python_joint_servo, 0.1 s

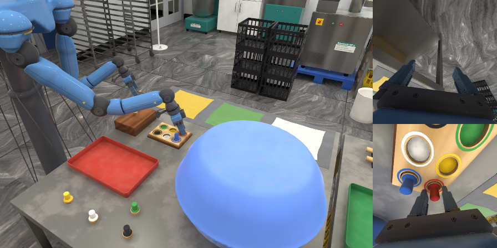R joints -8 38 65 0 -84 0, 720 -128 46, 34 4 -94, -14 99 -1, 36. L joints 24 -14 133 5 -98 -12, 387 331 34, 37 6 -93, -17 98 0, 94. Torso joints 675. Base. Camera 749 -1204 846, -1 82 -58, 100 1 1
right.servo_j([-0.137, 0.667, 1.141, -0.004, -1.463, -0.007])
right.gripper.move(0.036)
left.servo_j([0.421, -0.237, 2.318, 0.093, -1.706, -0.216])
left.gripper.move(0.094)
torso.move(0.675)
base.move(0.000, 0.000, 0.000)

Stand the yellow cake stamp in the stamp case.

right.servo_j([-0.137, 0.672, 1.179, -0.004, -1.504, -0.007])
